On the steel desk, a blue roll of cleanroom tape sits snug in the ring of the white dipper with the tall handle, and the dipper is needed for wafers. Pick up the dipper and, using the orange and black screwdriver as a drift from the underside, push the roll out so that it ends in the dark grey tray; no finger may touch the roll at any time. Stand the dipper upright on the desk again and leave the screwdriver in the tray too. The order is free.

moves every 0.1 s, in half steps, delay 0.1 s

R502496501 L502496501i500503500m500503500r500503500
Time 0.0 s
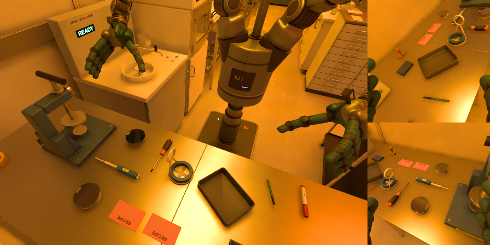C545 R422611448507550414400505495202t500381732i537616735m500616735r463616735e479479554 L613629354418548468481531593202t500620732i537384735m500384735r463384735e691489436

L502496501
Li500513504m500513504r500513504
Li500513504m500513504r500513504
Li500513504m500513504r500513504
Li500513503m500513503r500513503
Li500513503m500513503r500513503
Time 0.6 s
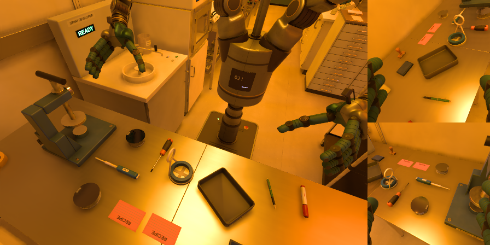C545 R422611448507550414400505495202t500381732i537616735m500616735r463616735e479479554 L613629354418548468481531593194t500620732i537398738m500398738r463398738e691489436

Li500513503m500513503r500513503
Li500513502m500513502r500513502
Li500513502m500513502r500513502
Lt500501499i500513501m500513501r500513501
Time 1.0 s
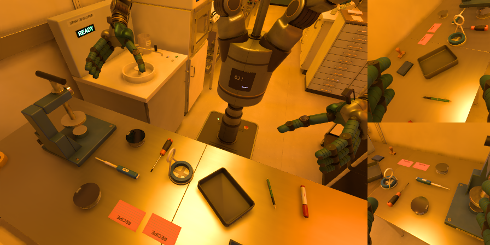C545 R422611448507550414400505495202t500381732i537616735m500616735r463616735e479479554 L613629354418548468481531593178t500619732i537413742m500413742r463413742e691489436

Lt500502499i500513501m500513501r500513501
Lt500501500i500513501m500513501r500513501
Li500513500m500513500r500513500
Lt500500501i500513500m500513500r500513500
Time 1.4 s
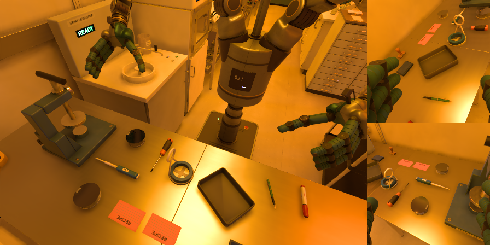C545 R422611448507550414400505495202t500381732i537616735m500616735r463616735e479479554 L613629354418548468481531593164t500621731i537429743m500429743r463429743e691489436

Lt500501500i500513500m500513500r500513500
L503496503t500503499i500513499m500513499r500513499
L503494503t500505498i500513499m500513499r500513499
Li500513499m500513499r500513499
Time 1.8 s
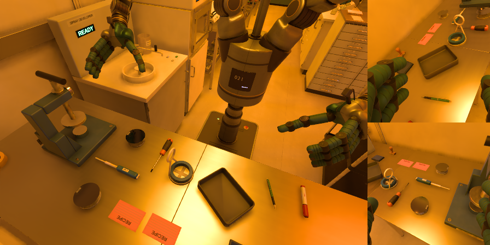C545 R422611448507550414400505495202t500381732i537616735m500616735r463616735e479479554 L613629354418548468481531593149t500622731i537445743m500445743r463445743e691489436

Lt500503498i500513498m500513498r500513498
Lt500502499i500512498m500512498r500512498
Li500512498m500512498r500512498
R502496501500500502500t500503500i500497500m500497500r500497500 L500498502i500512497m500512497r500512497
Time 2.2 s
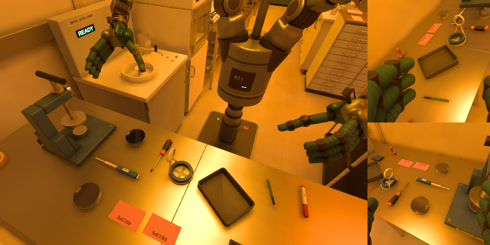C545 R422611448507550414400505495202t500381732i537616735m500616735r463616735e479479554 L613628354418548468481531593137t500627729i537462741m500462741r463462741e691488436

R503498503502496508500t500509500i500491500m500491500r500491500 L491498504505494503500i500512497m500512497r500512497
R503498503504492516500t500511500i500489500m500489500r500489500 L479500507511486503500i500512497m500512497r500512497
R501498504504488524500t500510500i500489500m500489500r500489500 L463502509517480504500i500512496m500512496r500512496
R501500504505486528500t500508499i500489499m500489499r500489499 L455502511522476505500i500512496m500512496r500512496
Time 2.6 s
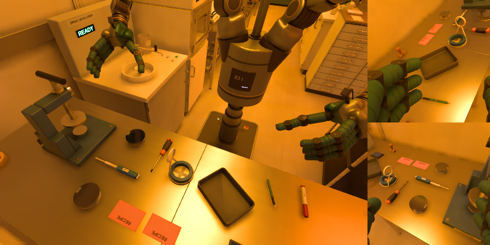C545 R422611448506552415400498492187t500391732i537606735m500606735r463606735e480478554 L610629355420548465475526593123t500628729i537477737m500477737r463477737e689487436

R501502504508484531500t500506499i500489499m500489499r500489499 L450502513524472506500i500512496m500512496r500512496
R503500503508482533500t500506500i500489500m500489500r500489500 L450504515524472506500i500511495m500511495r500511495
R503498503508482533500t500507500i500488500m500488500r500488500 L448504515524472506500i500511495m500511495r500511495
R503500505508484533500t500508500i500487500m500487500r500487500 L450504515524472506500i500511495m500511495r500511495
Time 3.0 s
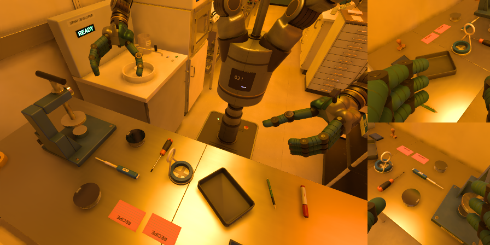C545 R422612449504557418405476479165t500399732i537592735m500592735r463592735e482476555 L600630357424551459457508590108t500628729i537492732m500492732r463492732e685485437

R503500503508484533500t500509500i500488500m500488500r500488500 L448502515524472506500i500511495m500511495r500511495
R503500505510484532500t500509499i500488500m500488500r500488500 L448502513524472506500i500511494m500511494r500511494
R503500505510482532500t500510499i500488500m500488500r500488500 L448502513524472506500i500510494m500510494r500510494
R503500505510482532500t500510500i500488500m500488500r500488500 L448502513524472506500i500507495m500507495r500507495
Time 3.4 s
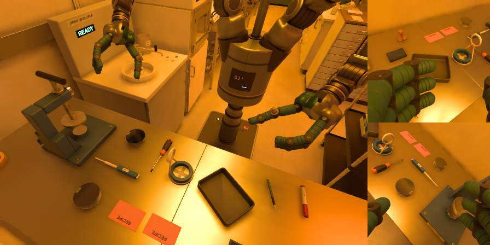C545 R422613450500562421417456466139t500409732i537576734m500576734r463576734e485474555 L589632359431555454439491579095t500628729i537505725m500505725r463505725e679483437

R503500503510480532500t500511500i500488500m500488500r500488500 L450502513525470508500i500505496m500505496r500505496
R503500503510480531500t500511500i500488500m500488500r500488500 L448502513523470509500i500504496m500504496r500504496
R503500503511480528500t500512500i500488500m500488500r500488500 L450504515519470510500i500503496m500503496r500503496
R503500503511480528500t500512500i500488500m500488500r500488500 L448504515517470510500i500503496m500503496r500503496
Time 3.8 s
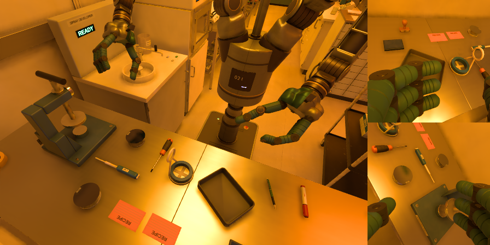C545 R422614450496566425435441452112t500421732i537562734m500562734r463562734e487472556 L578633361437559450426474562088t500628729i537512719m500512719r463512719e669481437

R505500503512478530500t500511500i500488500m500488500r500488500 L450504515518468512500i500503496m500503496r500503496
R505500505511480528500t500512500i500488500m500488500r500488500 L452502512517470510500i500503496m500503496r500503496
R505500503510484522500t500512500i500488500m500488500r500488500 L463500509512476507500i500503496m500503496r500503496e421492506
R502498501508488515500t500512500i500490500m500490500r500490500 L473500507510482506500i500502496m500502496r500502496e419488512
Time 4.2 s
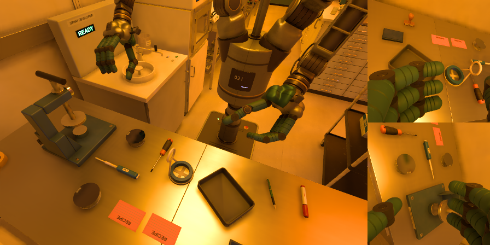C545 R422615451493570429453435440088t500433732i537549735m500549735r463549735e489471556 L569634363443561445418462543085t500628729i537515715m500515715r463515715e659480436

R502498501507490513500t500512500i500495500m500495500r500495500 L477500508507486504500i500502496m500502496r500502496e410486519
R505496503505492513500t500512500i500497500m500497500r500497500 L479500507507486504500i500502496m500502496r500502496e397484526
R505498503505492513500t500512500 L479500507507486504500i500502496m500502496r500502496e383484534
R505498503505490513500t500512500 L479498505507484504500i500502496m500502496r500502496e377488544
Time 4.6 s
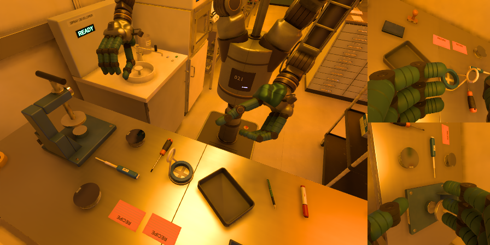C545 R422616451491572432467433433063t500448732i537540734m500540734r463540734e490469556 L563635364447562443416455529082t500628729i537518709m500518709r463518709e637476441

R503498503505490513500t500504499i500497500m500497500r500497500 L477498506507484502500i500502496m500502496r500502496e373492551
R505498503505490513500t500502500i500499500m500499500r500499500 L474498504507482502500i500502496m500502496r500502496e372496555
R505498503506488515500t500502500 L474498504507482504500i500502496m500502496r500502496e369502562
R505498503508486516500t500508498i500498499m500498499r500498499 L472500505507480504500i500502496m500502496r500502496e362510572
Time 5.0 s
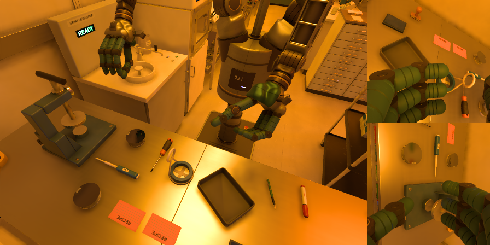C545 R422616451489574433477433430054t500455732i537538734m500538734r463538734e491469556 L559636365450564442415451519079t500628729i537520705m500520705r463520705e621475448

R503500503508486516500t500503500i500501500m500501500r500501500 L469502508510478506500i500502496m500502496r500502496e360516581
R502498501509484518500 L463500509510474506500e354524593
R503500503511480520500 L457502511510472508500e347536605
R504500501514478523500 L452504512509468510500e342552619
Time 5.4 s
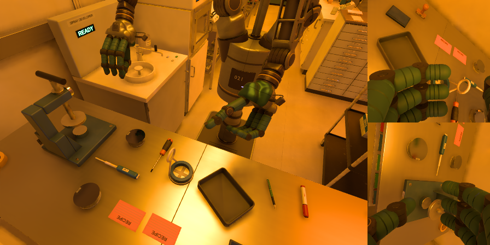C545 R422617452487576436495435424051t500459731i537538734m500538734r463538734e492468556 L552637367456566440417444500077t500628729i537523700m500523700r463522700e591478467

R503500503514476523500 L449506511507466513500e341568629
R505502503516474523500 L447508511507464513500e351582635
R503500505517474525500 L447506509505464513500e369586632
R507500502515476525500 L447506511506464515500e392584620
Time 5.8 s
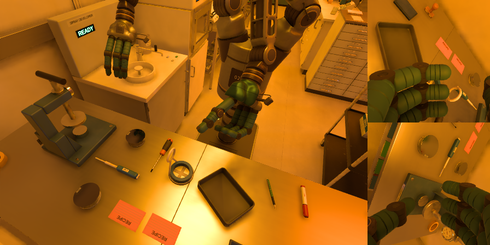C545 R422618452485580442520445419052t500458732i537539734m500538734r463538734e494467554 L541638368464567436425438477077t500628729i537523700m500523700r463523700e565489490

R507500502515476525500 L447508511506466515500e414578607
R507500502517474525500 L447508511506466515500e432570590
R505502503517474525500 L447508511506466515500e448560573
R503502503516474523500 L449508509506466515500e463548557
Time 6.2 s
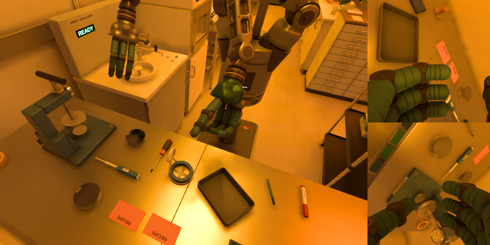C545 R422619453481582446541457419052t500458732i537539734m500538734r463538734e495466553 L531640370471568432439432459077t500628729i537523700m500523700r463523700e555498504

R503502503516474521500 L449510511506466515500e472542542
R503500503518474520500 L447510511506466515500e476536529
R505500503519474520500 L447508509506468517500e475540525
R505500503519472520500 L446512507504468517500
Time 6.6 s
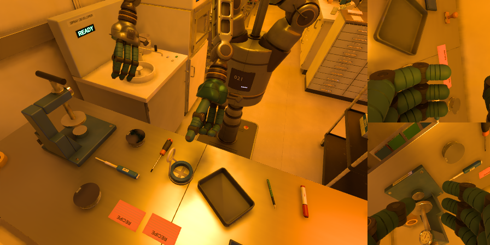C545 R422620454477585452564476427052t500458732i537539734m500539734r463538734e498465549 L519642371482569430462429440077t500628729i537523700m500523700r463523700e548507514

R503502503519472518500 L446514506501468518500
R503502503519474518500 L444516506499468519500
R503502503519474518500 L446514506499468519500
R505502503519474520500 L445514504499468519500
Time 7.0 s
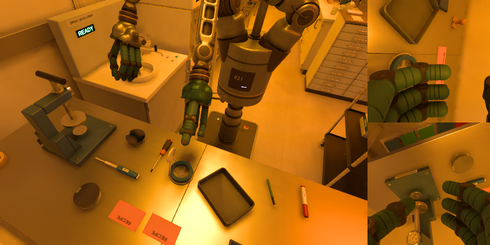C545 R422621454475587458578492438052t500458732i537539734m500539734r463539734e500464545 L509645372490568428484427434077t500628729i537523700m500523700r463523700e545514517

R505502503519474518500 L445514504499468519500
R504502501517476516500 L446516506499470519500
R503500503514482513500 L447514503499470519500
R505500503509488510500 L447514503499470519500
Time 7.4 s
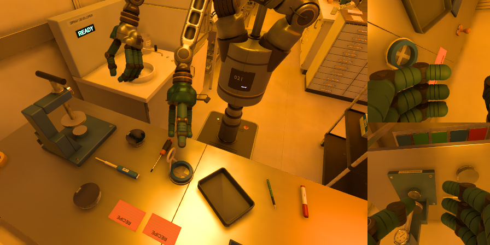C545 R422622455472589463588509454052t500458732i537539734m500539734r463539734e503463539 L498649373499567426510426433077t500628729i537523700m500523700r463523700e541523517

R506498500505494505500 L447514503499470519500
L452512504498474517500e492538459
L464508503500480515500e496526462
R502494501 L476504502499488511500e498518469
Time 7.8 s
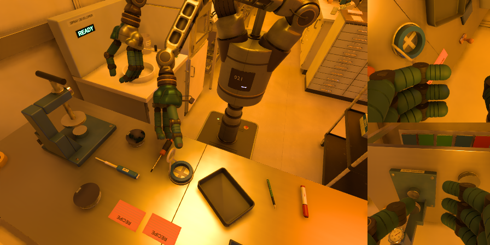C545 R422623455470589465590515460052t500458732i537539734m500539734r463539734e505463537 L487653373508567426534428439077t500628729i537523700m500523700r463523700e538532511

L490500501500496506500e498514484
hold
hold
hold
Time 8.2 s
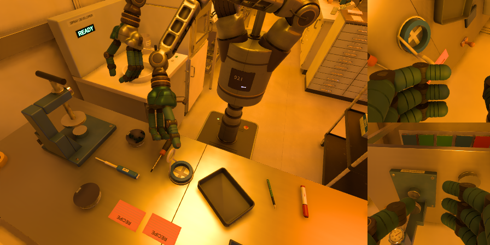C545 R422623455470589466590515460052t500458732i537539734m500539734r463539734e505463537 L484654373510567426541429442077t500628729i537523700m500523700r463523700e538534508

hold
hold
hold
R507492502
R509492502 L504496501
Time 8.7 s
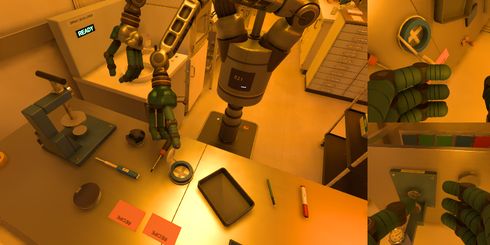C545 R422623455470589466590515459052t500458732i537539734m500539734r463539734e505463537 L484654373509567426540430441077t500628729i537523700m500523700r463523700e538534508

hold
hold
hold
L506518499e497516480
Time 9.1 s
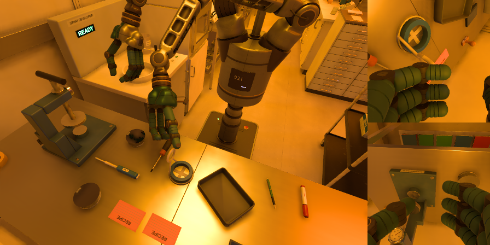C545 R422622455470589466590515460052t500458732i537539734m500539734r463539734e505462537 L484654373509567426540430441077t500628729i537523700m500523700r463523700e538534508

L509542496e496528470
L511564493e496538462
L507572496e495544458
L507564494e498540459
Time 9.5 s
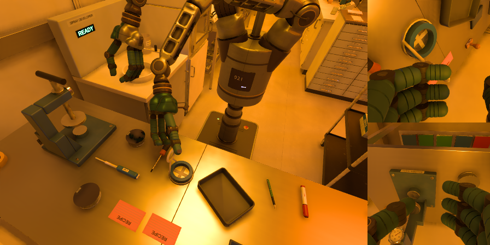C545 R422622455470589466590515460052t500458732i537539734m500539734r463539734e505463537 L485663372510567426540429442077t500628729i537523700m500523700r463523700e538537504

L509552494e500534459
L515526486e507510463
L521498476e510492458
L522480472e514478457
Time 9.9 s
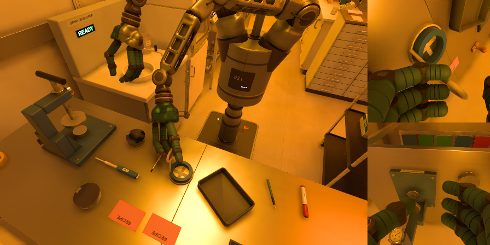C545 R422622455470589466590515460052t500458732i537539734m500539734r463539734e505462537 L487672369510566426540429442077t500628729i537523700m500523700r463523700e538542496

L523480476
L515488486
Lm500500499
L502496501
